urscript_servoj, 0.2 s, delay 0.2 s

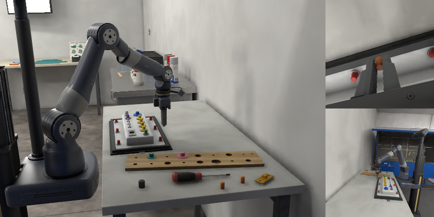R joints -31 38 78 0 64 32, 479 251 72, 0 0 -100, -2 -100 0, 12. Torso joints 461. Base. Camera 237 -1196 531, 16 95 -26, 99 -17 -3
servoj([-0.5387, 0.6616, 1.3678, -0.0002, 1.1138, 0.5593])
rq_move(227)
set_torso([0.461])
set_base([0.000, 0.000, 0.0000])

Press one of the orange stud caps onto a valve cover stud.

servoj([-0.7249, 0.5543, 1.4489, 0.0031, 1.1421, 0.7440])
rq_move(254)
set_base([0.000, 0.000, -0.0004])
